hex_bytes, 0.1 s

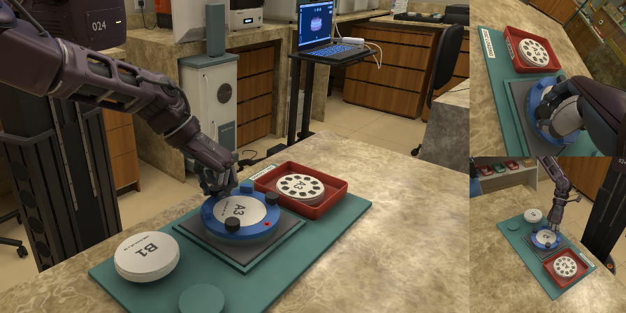R -36 363 582, -2 100 0, 99 2 -11, 15, tips 11 25 104, 21 54 105, 5 50 104, -8 34 51, -17 34 46. Base. Camera 427, 0 45 89, 100 0 0

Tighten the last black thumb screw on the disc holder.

7FE7F77FE80A80BA70FD57F77BE81A80A82A80E80082880E8008007F3800800800800800800
